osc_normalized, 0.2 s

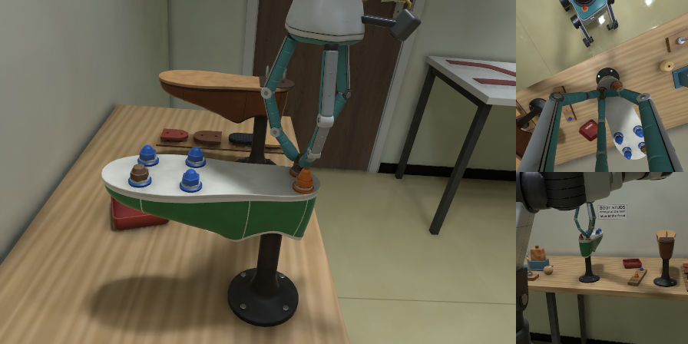R 520 -160 243, 0 0 -100, 87 50 0, 9, tips 0 -11 199, 10 5 199, -10 5 199. Camera 663 265 477, -17 -84 -51, -98 15 9

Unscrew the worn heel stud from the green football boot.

[-0.004, -0.004, -0.005, 0.002, 0.001, 0.027, 0.87, 0.000, -0.021, 0.007, 0.028, 0.024, 0.007, -0.025, 0.018, 0.006]
